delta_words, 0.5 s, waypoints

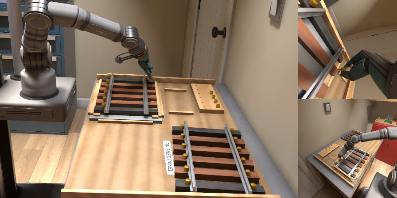R 36 484 1298, 45 89 -5, 11 0 99, 3, tips 12 28 104, 13 50 105, 5 38 53. Base. Camera 578, 2 41 91, 100 -6 0

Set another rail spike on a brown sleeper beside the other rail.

R left 12 down 12 near 2 ccw 1 close 2t501512496i502487495m500499501 B500501500
